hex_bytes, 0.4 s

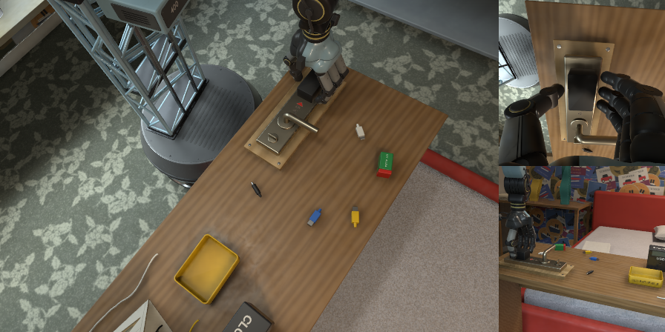R 68 776 570, -1 100 0, 80 1 -61, 63, tips 0 -45 176, 30 41 178, 0 41 178, -30 41 178. Camera 1626, -12 91 40, 99 13 0

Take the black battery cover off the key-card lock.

7FD7FF82A800800800AEA8008458018007B68018007B68018007B6801
